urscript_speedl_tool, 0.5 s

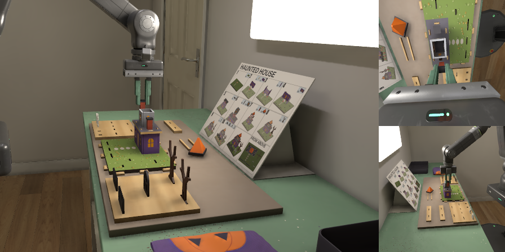R -132 207 1041, 0 100 0, -95 0 -31, 16. Base. Camera 366, 1 26 97, 100 -4 0

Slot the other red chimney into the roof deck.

speedl(in_tool([0.005, -0.005, 0.035, 0.00, 0.00, 0.00]), a=5)
rq_move(255)
set_base([0.000, 0.000, 0.000])
